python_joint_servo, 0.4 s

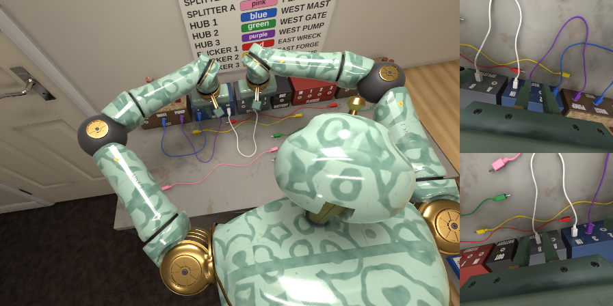R joints 129 4 -98 73 -111 103 -144, 615 20 102, 18 0 -98, 0 100 0, 24. L joints 140 33 -112 96 -102 93 -150, 607 165 104, 17 0 -98, 0 100 0, 23. Torso joints 129. Base. Camera 85 122 692, 51 2 -86, -13 -99 -9
right.servo_j([2.256, 0.077, -1.718, 1.281, -1.942, 1.789, -2.515])
right.gripper.move(0.024)
left.servo_j([2.441, 0.578, -1.953, 1.671, -1.788, 1.626, -2.614])
left.gripper.move(0.023)
torso.move(0.129)
base.move(0.000, 0.000, 0.000)

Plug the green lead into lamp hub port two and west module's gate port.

right.servo_j([2.273, 0.184, -1.723, 1.396, -1.940, 1.786, -2.507])
right.gripper.move(0.026)
left.servo_j([2.447, 0.555, -1.936, 1.706, -1.786, 1.631, -2.558])
left.gripper.move(0.026)
